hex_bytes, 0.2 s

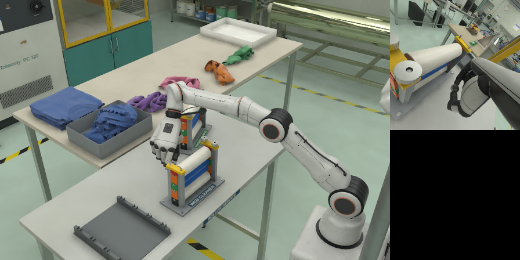R -92 1013 1300, -1 100 -1, -31 -1 -95, 9, tips 24 44 154, 25 86 156, 9 62 91, -14 58 82, -31 59 74. Base. Camera 1103, 0 54 84, 100 0 0

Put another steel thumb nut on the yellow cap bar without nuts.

84A89857280D80681EFFF8008008008008008008008107F98048167EC800800800800800800
